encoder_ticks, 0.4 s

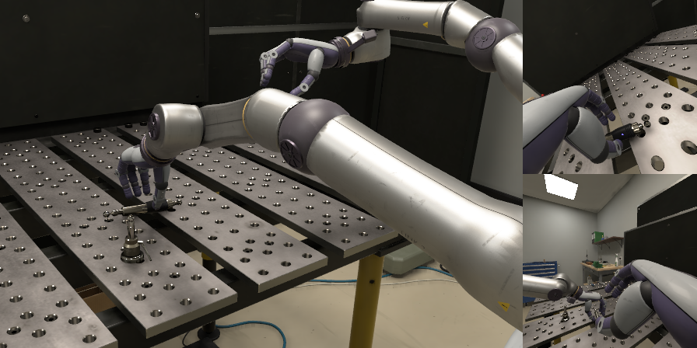R joints 7 51 38 56 70 -47, 679 -158 257, -3 77 -64, 78 42 47, 48, tips 17 20 137, 25 84 138, 6 83 138, -15 84 134. L joints -12 73 42 -27 22 16, 816 77 40, 18 -14 -97, -96 17 -20, 37, tips 17 -25 136, 25 -78 138, 6 -80 137, -14 -79 134. Camera 20 733 476, 58 -74 -35, -78 -63 4
2130,2625,2475,2687,2849,1510,48,17,20,137,25,84,138,6,83,138,-15,84,134,1912,2874,2522,1740,2303,2230,37,17,-25,136,25,-78,138,6,-80,137,-14,-79,134

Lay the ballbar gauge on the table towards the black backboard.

2130,2625,2475,2687,2849,1510,48,17,20,137,26,84,138,5,83,138,-15,85,133,1914,2891,2504,1743,2303,2226,36,17,-26,136,25,-77,138,5,-78,137,-14,-78,134
